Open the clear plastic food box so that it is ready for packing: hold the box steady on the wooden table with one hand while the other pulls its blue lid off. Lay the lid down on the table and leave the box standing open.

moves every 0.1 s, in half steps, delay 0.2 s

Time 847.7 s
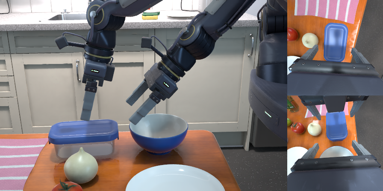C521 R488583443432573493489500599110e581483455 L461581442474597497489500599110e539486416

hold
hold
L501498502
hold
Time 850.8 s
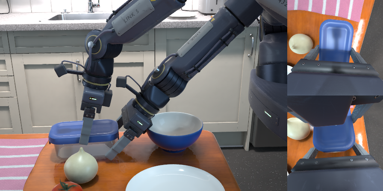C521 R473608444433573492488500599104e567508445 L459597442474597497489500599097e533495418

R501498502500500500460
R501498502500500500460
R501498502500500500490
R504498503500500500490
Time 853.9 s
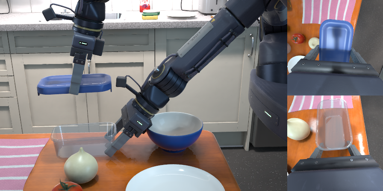C521 R470608444432573492488500599075e563508447 L456565442474597499495500600097e540484414

R474498503 L503496501501538502500
L503496501498538501500
R502498499 L503498501498536501500
R507492501500500500521 L503500501500536500500
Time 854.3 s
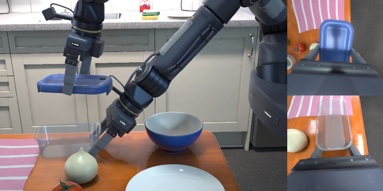C521 R462608445433573492489500599075e556507453 L456566442474596506519499598097e540485409

R538470507 L503500501500536500500
R572444511 L503498501500536500500
R591428512 L510496501500536500500
R593428516 L515500499500536500500
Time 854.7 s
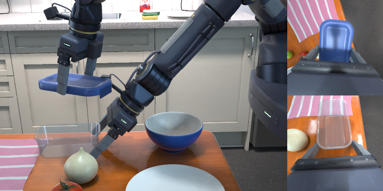C521 R465605445433574492488500599110e559505452 L456566442477597512545500589097e539487405

R582436538501498497500 L522504495500536500500
R567444564500494496500e551442518 L527508492500536500500
R548456588502490495500e522450529 L532510492500536500500
R536464601502488492500e498450542 L538514491500538500500
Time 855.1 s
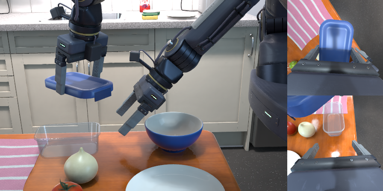C521 R484590450433574491487500599110e579488451 L459566441481596518569500572097e540488399

R528468610502488492500e480448556 L542520489500538500500
R528468610502488492500e474448564 L542524489500536500500
R528468610502488492500e473448572 L543528488500536500500
R529468607501488490500e473448581 L546528489500536500500
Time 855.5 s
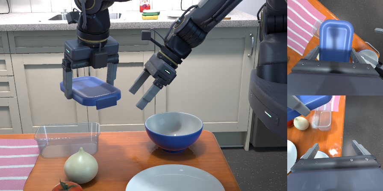C521 R492582471438577487478500598110e578478461 L467570438487596523586500551097e542488392

R529468607501488490500e476450586 L550534487500536500500
R526470602502490492500e481456583 L549540485500538500500
R518480567502494495500e490474553 L550546484500538500500
R509494525 L549544485500534500500
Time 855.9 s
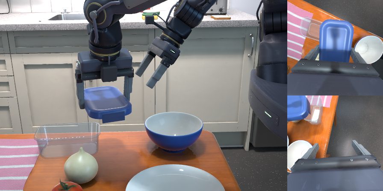C521 R496576490444581483471500596110e574470474 L475576436492596525595500530097e543488387

L534528491500522500500
L512508498
hold
hold
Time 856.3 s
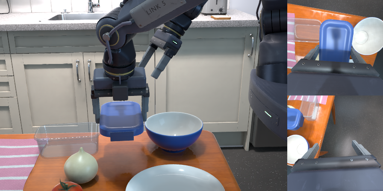C521 R499574499446582482468500595110e573466481 L484585433498596527600500507097e544491381

L502530499498498501500
L502562499498496501500
L502580499
L502574499e474546498
